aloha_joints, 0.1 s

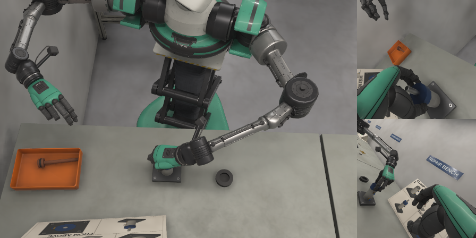R joints 83 79 -64 102 142 -48 -57, 526 -231 244, 29 50 -82, 38 72 57, 34, tips 15 22 124, 24 71 125, 6 71 126, -10 40 66, -22 39 59. L joints 103 44 -95 91 119 -60 -45, 519 73 104, 0 -1 -100, -8 100 -1, 40, tips 17 -19 124, 25 -75 126, 6 -73 126, -10 -43 56, -22 -42 51. Torso joints 231. Base. Camera 881 222 1163, -44 -13 -89, -31 95 1
[1.799, 0.762, -1.657, 1.592, 2.085, -1.047, -0.789, 0.42, 0.017, -0.019, 0.124, 0.025, -0.075, 0.126, 0.006, -0.073, 0.126, -0.010, -0.043, 0.056, -0.022, -0.042, 0.051, 1.451, 1.377, -1.119, 1.774, 2.485, -0.846, -0.986, 0.36, 0.015, 0.022, 0.124, 0.024, 0.071, 0.125, 0.006, 0.071, 0.126, -0.010, 0.040, 0.066, -0.022, 0.039, 0.059, 0.231, 0.000, 0.000, 0.000]

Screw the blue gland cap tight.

[1.798, 0.761, -1.654, 1.585, 2.093, -1.053, -0.790, 0.26, 0.019, -0.063, 0.107, 0.021, -0.049, 0.118, 0.005, -0.049, 0.116, -0.010, -0.042, 0.056, -0.021, -0.042, 0.051, 1.451, 1.376, -1.119, 1.775, 2.485, -0.845, -0.986, 0.36, 0.015, 0.021, 0.124, 0.024, 0.071, 0.125, 0.006, 0.072, 0.126, -0.010, 0.040, 0.066, -0.021, 0.040, 0.058, 0.231, 0.000, 0.000, 0.000]
